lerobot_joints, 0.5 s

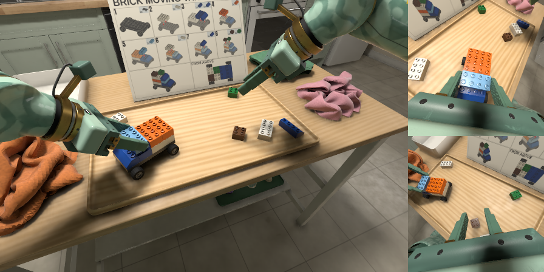R joints 102 70 -67 115 -107 83 -23, 560 -261 149, 43 44 -79, 71 -71 0, 37. L joints 101 37 -80 112 -116 66 -8, 551 11 85, 27 -62 -74, -92 -40 0, 63. Torso joints 167. Base. Head -21 45. Camera 225 -29 379, 66 -25 -71, -35 -94 0
{"right_j1.pos": 102.5, "right_j2.pos": 70.3, "right_j3.pos": -66.6, "right_j4.pos": 115.1, "right_j5.pos": -107.2, "right_j6.pos": 82.8, "right_j7.pos": -23.3, "right_grip.pos": 34, "left_j1.pos": 101.3, "left_j2.pos": 37.1, "left_j3.pos": -79.6, "left_j4.pos": 112.4, "left_j5.pos": -116.4, "left_j6.pos": 66.0, "left_j7.pos": -8.1, "left_grip.pos": 57, "t1.pos": 166.6, "forward.pos": 0.0, "left.pos": 0.0, "turn_left.pos": 0.0, "pan.pos": -20.8, "tilt.pos": 45.1}

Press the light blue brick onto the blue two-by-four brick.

{"right_j1.pos": 102.5, "right_j2.pos": 70.3, "right_j3.pos": -66.7, "right_j4.pos": 115.1, "right_j5.pos": -107.2, "right_j6.pos": 82.8, "right_j7.pos": -23.3, "right_grip.pos": 34, "left_j1.pos": 100.8, "left_j2.pos": 36.5, "left_j3.pos": -79.9, "left_j4.pos": 111.7, "left_j5.pos": -116.8, "left_j6.pos": 65.5, "left_j7.pos": -8.2, "left_grip.pos": 44, "t1.pos": 166.6, "forward.pos": 0.1, "left.pos": 0.0, "turn_left.pos": 0.0, "pan.pos": -20.8, "tilt.pos": 45.3}
